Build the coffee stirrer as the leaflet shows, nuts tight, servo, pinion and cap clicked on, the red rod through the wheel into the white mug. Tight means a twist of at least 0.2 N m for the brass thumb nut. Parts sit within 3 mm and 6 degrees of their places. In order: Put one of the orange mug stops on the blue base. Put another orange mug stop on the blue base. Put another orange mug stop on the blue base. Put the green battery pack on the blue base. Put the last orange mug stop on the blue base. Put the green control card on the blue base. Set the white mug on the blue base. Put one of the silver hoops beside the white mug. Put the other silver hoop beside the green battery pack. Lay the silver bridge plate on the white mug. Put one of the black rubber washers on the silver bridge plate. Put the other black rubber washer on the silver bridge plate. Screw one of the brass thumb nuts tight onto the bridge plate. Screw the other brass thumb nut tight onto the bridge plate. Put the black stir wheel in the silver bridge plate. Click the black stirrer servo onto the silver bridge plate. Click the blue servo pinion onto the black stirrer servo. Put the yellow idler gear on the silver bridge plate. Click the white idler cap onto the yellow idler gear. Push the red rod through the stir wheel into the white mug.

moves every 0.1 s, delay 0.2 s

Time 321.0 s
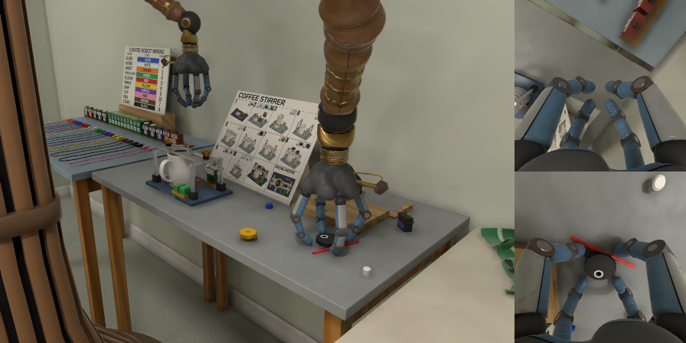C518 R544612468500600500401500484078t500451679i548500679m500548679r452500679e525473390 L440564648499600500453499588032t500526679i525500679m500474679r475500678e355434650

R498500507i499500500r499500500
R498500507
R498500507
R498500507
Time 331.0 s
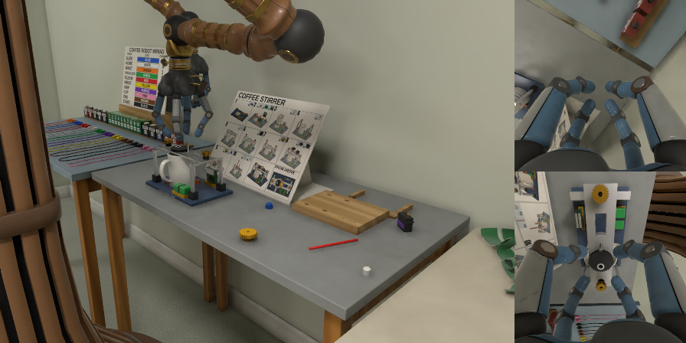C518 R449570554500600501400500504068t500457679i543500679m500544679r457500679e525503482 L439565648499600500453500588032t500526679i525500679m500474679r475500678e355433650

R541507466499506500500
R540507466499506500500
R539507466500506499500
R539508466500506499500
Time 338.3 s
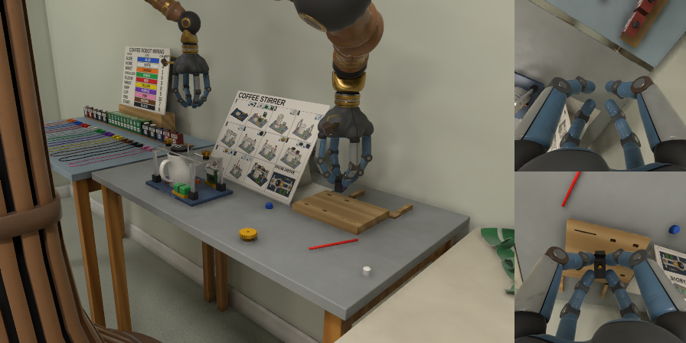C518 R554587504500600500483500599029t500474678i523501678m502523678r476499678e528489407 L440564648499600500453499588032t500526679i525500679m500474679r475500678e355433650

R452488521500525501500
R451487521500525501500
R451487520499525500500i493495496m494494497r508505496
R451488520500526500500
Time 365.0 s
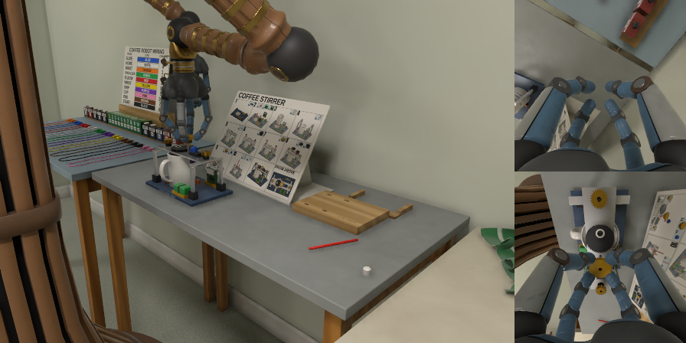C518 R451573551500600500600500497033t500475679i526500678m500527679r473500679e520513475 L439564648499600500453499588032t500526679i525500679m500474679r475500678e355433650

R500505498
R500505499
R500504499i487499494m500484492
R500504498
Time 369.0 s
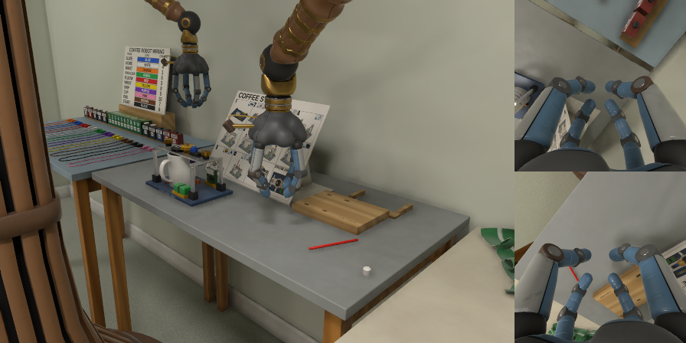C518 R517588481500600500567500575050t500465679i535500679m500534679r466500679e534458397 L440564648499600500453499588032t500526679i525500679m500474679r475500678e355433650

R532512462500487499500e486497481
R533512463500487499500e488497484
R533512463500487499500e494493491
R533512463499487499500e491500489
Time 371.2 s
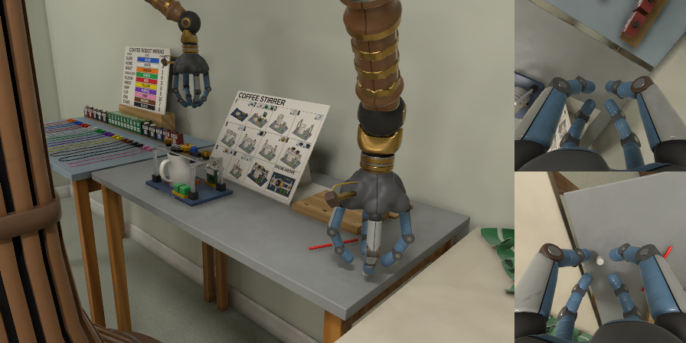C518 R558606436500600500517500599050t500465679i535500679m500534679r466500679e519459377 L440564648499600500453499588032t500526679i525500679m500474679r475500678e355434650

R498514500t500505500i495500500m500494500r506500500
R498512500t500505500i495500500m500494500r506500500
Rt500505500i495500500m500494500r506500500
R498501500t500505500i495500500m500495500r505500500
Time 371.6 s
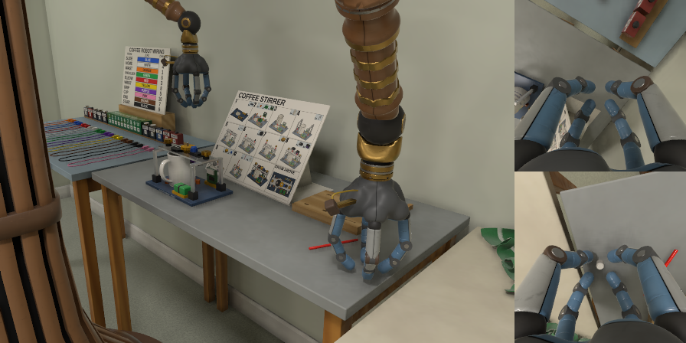C518 R558610436500600500517500599039t500470679i530500679m500529679r470500679e519463378 L440564647499600500453499588032t500526679i525500679m500474679r475500678e355434650

R498502500500499500500t500505500i495500500m500494500r506500500
Rt500505500i495500500m500494500r506500500
R499502499500500500500t500505500i495500500m500494500r505500500
Rt500505500i495500500m500494500r506500500
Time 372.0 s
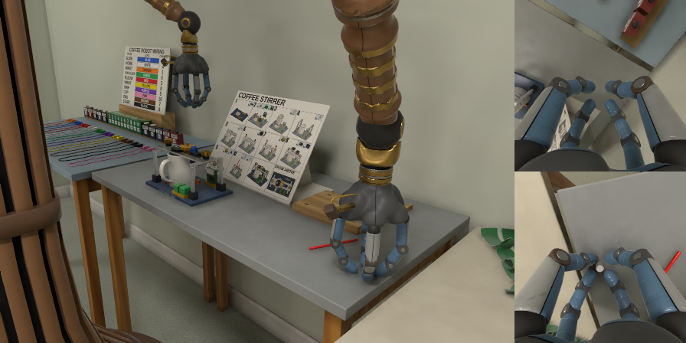C518 R558612436500600500516500599026t500477679i525500679m500522679r477500679e519464378 L440564648499600500453499588032t500526679i525500679m500474679r475500678e355434650

Rt500505500i495500500m500494500r506500500
Rt500505500i495500500m500494500r506500500
Rt500501500i494500500m500499500r503500500
Rt500500499i494500499r500500499
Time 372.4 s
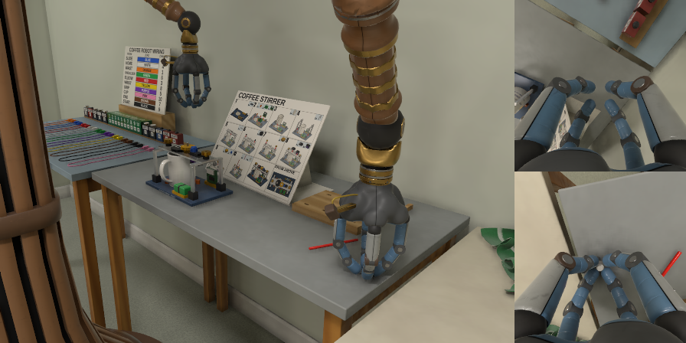C518 R559612436500600500516500599013t500483679i519500679m500516679r484500679e519464378 L440564648499600500453499588032t500526679i525500679m500474679r475500678e355434650

Rt500505497i495500497m500493496r507500496
Rt500512494i488500492m500484491r516500491
R498502499t500516491i481500487m500477486r524500486
Rt500516491i479500487m500476486r524500486
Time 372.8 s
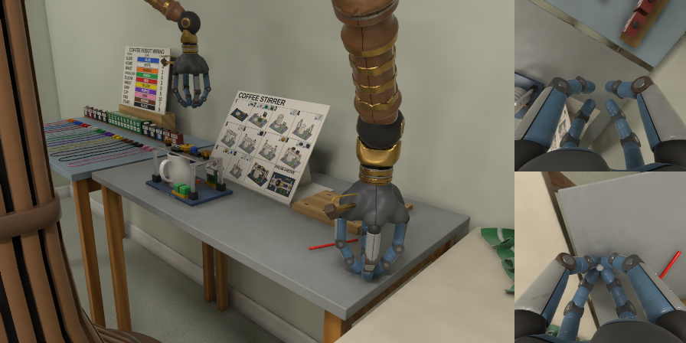C518 R559612436500600500516500599012t500483679i515500679m500515679r484500679e518464378 L440564648499600500453499588032t500526679i525500679m500474679r475500678e355434650

hold
hold
R498489500
R495477503
R486472514e504480499
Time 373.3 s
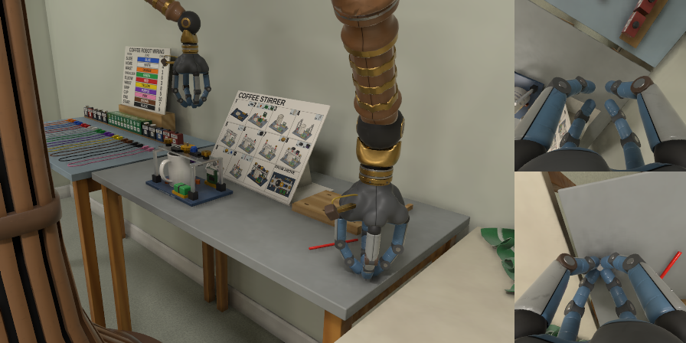C518 R558611436500600500516500599009t500485679i515500678m500513679r486500679e518464378 L440564648499600500453499588032t500526679i525500679m500474679r475500678e355434650

R475475526500499500500
R469480534
R466485537500499500500
R465488538
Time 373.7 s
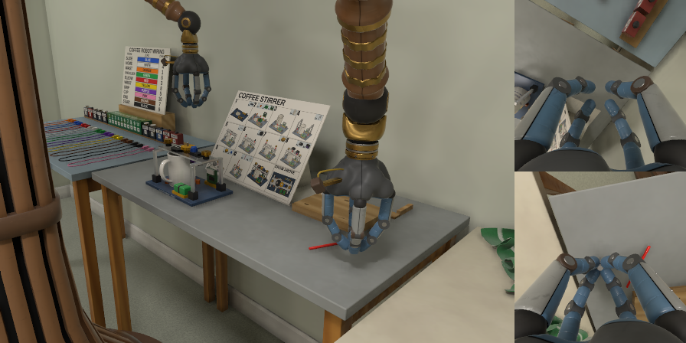C518 R551600444501600500515500599009t500485679i515500678m500513679r486500679e519457376 L440564647499600500453499588032t500526679i525500679m500474679r475500678e355434650

R465488537500498501500
R465488537e512508516
R465488538e512511517
R465487538500499500500e512513518
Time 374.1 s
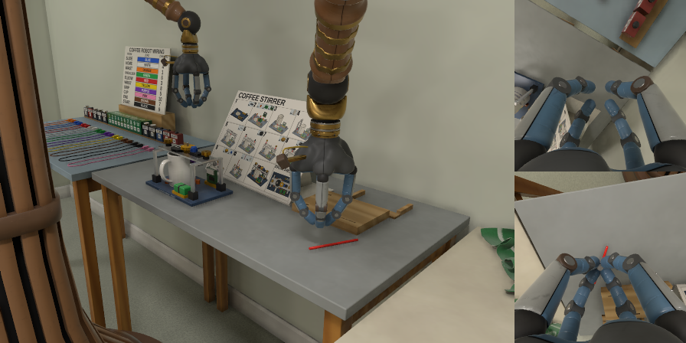C518 R536595460500600500513500599009t500485679i515500678m500513679r486500679e521459379 L440564648499600500453499588032t500526679i525500679m500474679r475500678e355434650

R465487537500498500500e513514521
R465488537e514516525
R465488537500499500500m499477485r523500485
R465488537
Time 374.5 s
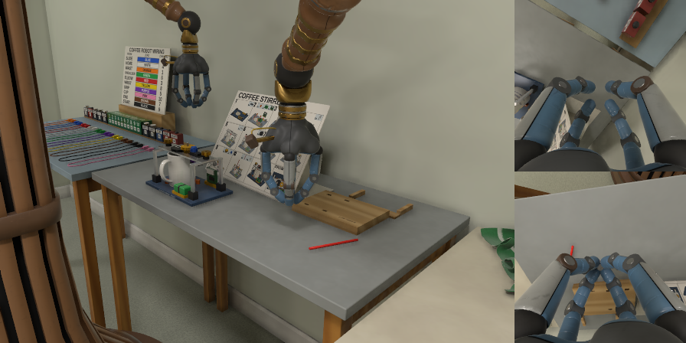C518 R520589477500600500512500599009t500485679i515500678m500513679r486500679e526464387 L440564648499600500453499588032t500526679i525500679m500474679r475500678e355434650

R465488537500498500500
R465487537
R465487537500499501500
R466488537
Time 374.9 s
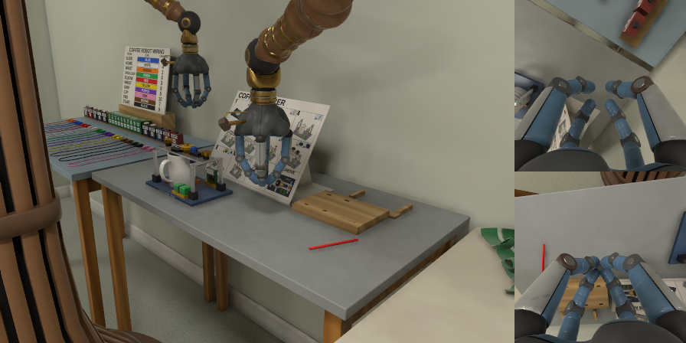C518 R505584494501600500510500600009t500485679i515500678m500513679r486500679e531473399 L440564648499600500453499588032t500526679i525500679m500474679r475500678e355434650

R466488536500498500500
R465488537e509520550
R465488537501499500500e506520552
R465488537501499500500
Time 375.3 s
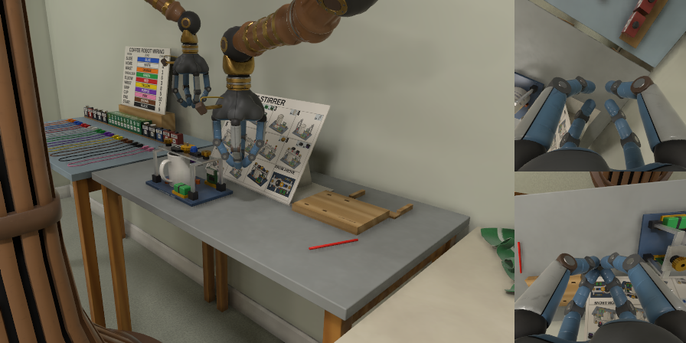C518 R490579510500600500508500600009t500485679i515500678m500513679r486500679e536483417 L440564648499600500453499588032t500526679i525500679m500474679r475500678e355433650

R465488536500499500500
R466488536500499500500
R466488536501498500500
R466488536
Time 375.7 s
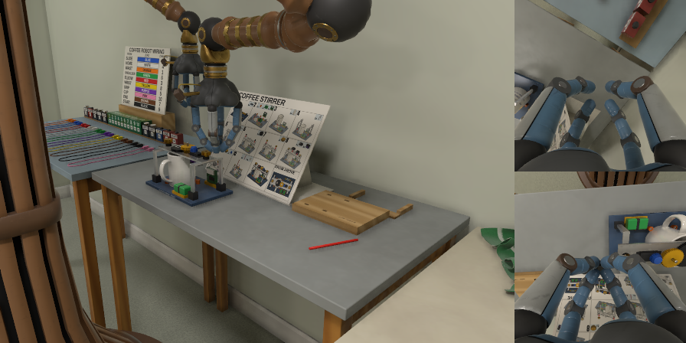C518 R474573527500600500507500600009t500485679i515500678m500513679r486500679e537492441 L440564648499600500453499588032t500526679i525500679m500474679r475500678e355433650

R466488536500499500500e489511557
R466490536500499500500e487508556
R468494533501499500500
R480505520501499500500
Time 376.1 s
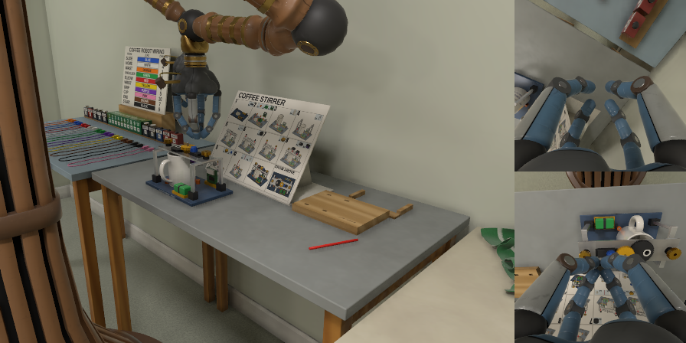C518 R459568543500600499504501600009t500485679i515500678m500513679r486500679e532499466 L440564648499600500453499588032t500526679i525500679m500474679r475500678e355433650

R492515507
R499512500
hold
hold
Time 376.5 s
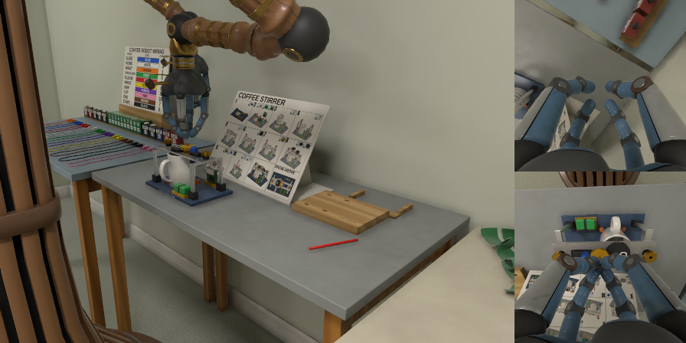C518 R451571551500600499503501600009t500485679i515500678m500513679r486500679e526503480 L439565648499600500453499588032t500526679i525500679m500474679r475500678e355433650

hold
Rt499516491i480499488m499477485
hold
hold
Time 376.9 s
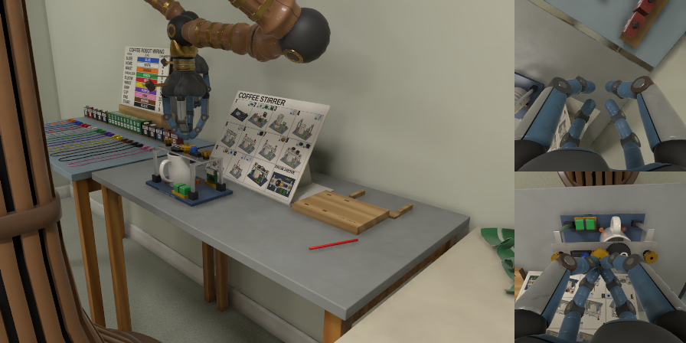C518 R452572551500600500503500600009t500485679i515500678m500513679r486500679e526503479 L440564648499600500453499588032t500526679i525500679m500474679r475500678e355433650

R501500497
hold
hold
hold
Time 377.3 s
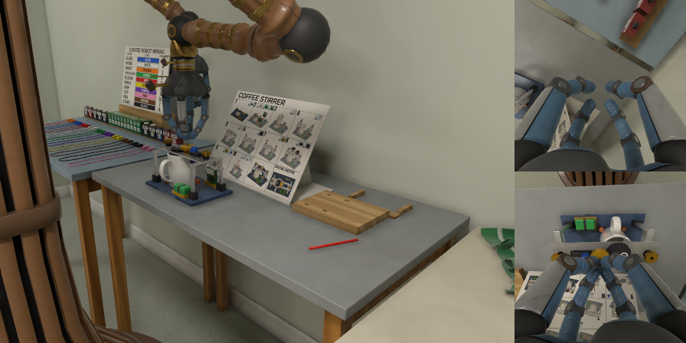C518 R452572551500600500503500600009t500485679i515499678m500513679r487500679e526503479 L439564648499600500453499588032t500526679i525500679m500474679r475500678e355433650

hold
R500502499
R500504499
R500505498
R500505498
R500504498
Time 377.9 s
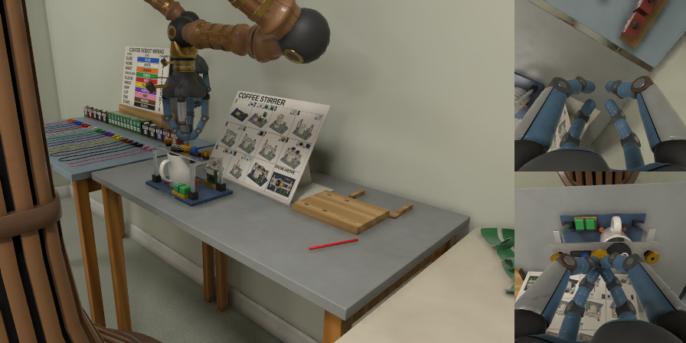C518 R452573551500600500503500600009t500485679i515499678m500513679r487500679e526504479 L439564648499600500453499588032t500526679i525500679m500474679r475500678e355433650

R500504499
R500504499
R500505498
R500504498
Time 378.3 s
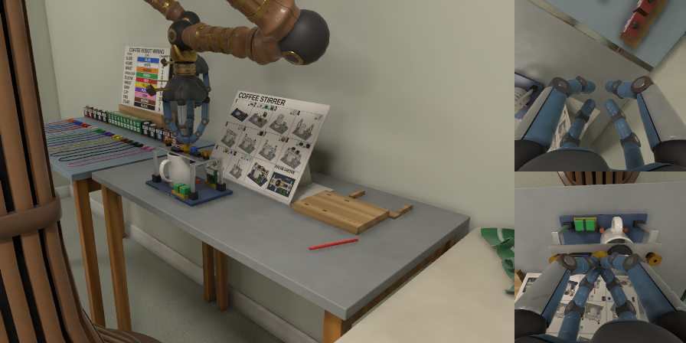C518 R452575551500600500503500600009t500485679i515499678m500513679r487500679e526504478 L439564648499600500453499588032t500526679i525500679m500474679r475500678e355433650

R500504499
R500504498
hold
hold
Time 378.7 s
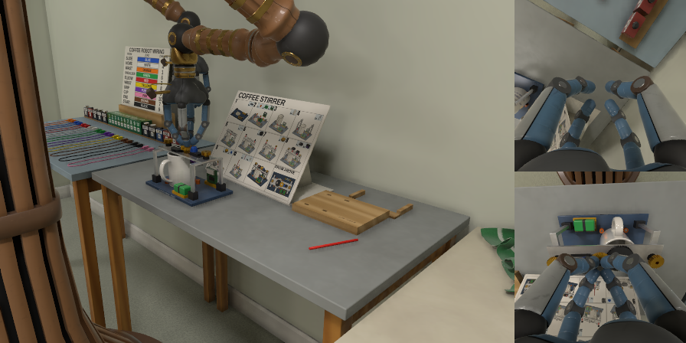C518 R452577551500600500503500600009t500485679i515499678m500513679r487500679e525505478 L439564648499600500453499588032t500526679i525500679m500474679r475500678e355433650

R500502498t499512493i485500491m499482489r518500489
R500501498t500504498i495500497m499494497r506500497
Rt500499500i501500500m500501500r499500500
Rt500499500i501500500m500501500r499500500
Rt500498500i501500500m500501500r499500500
Rt500498500i502500500m500502500r498500500
R500496498t500494500i506500500m500507500r493500500
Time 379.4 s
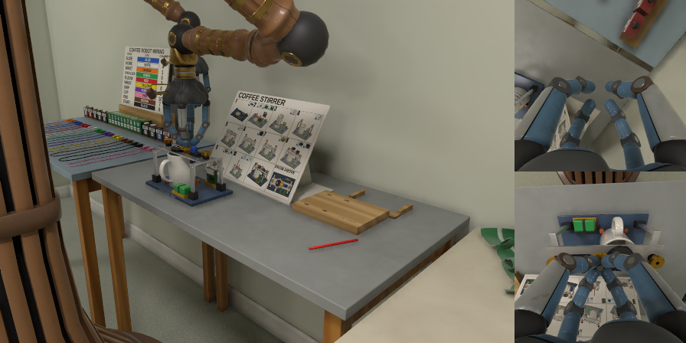C518 R452577551500600500503500600013t500483679i517500679m500515679r485500679e525505478 L439564648499600500453499588032t500526679i525500679m500474679r475500678e355433650

R500491498t500492500i508500500m500510500r490500500
R500489499t500496500i505500500m500507500r493500500
R500490499i502500500r497500500
R500494499
Rm499500500
